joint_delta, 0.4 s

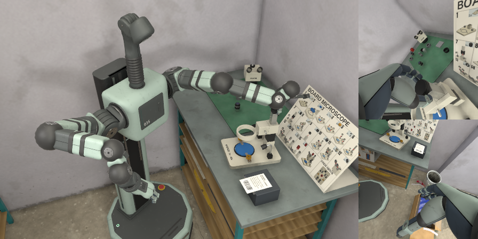R joints 162 57 27 107 64 -49 -75, 378 -306 254, -48 5 -88, 71 60 -35, 81, tips 13 -10 103, 18 89 104, 3 90 105, -11 90 102. L joints 115 -7 -40 51 58 -100 65, 502 405 255, -1 1 -100, 84 -54 -1, 41, tips 13 -13 104, 20 -66 105, 5 -66 105, -8 -34 56. Torso joints 705. Base. Camera 1007 -755 1209, -53 56 -64, 75 67 -4

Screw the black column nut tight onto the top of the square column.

R499499500499500500500500t500500500i500500500m500500500r500500500 L513501516509512510488492t500495500i500505500m500505500r500500500 B500500500
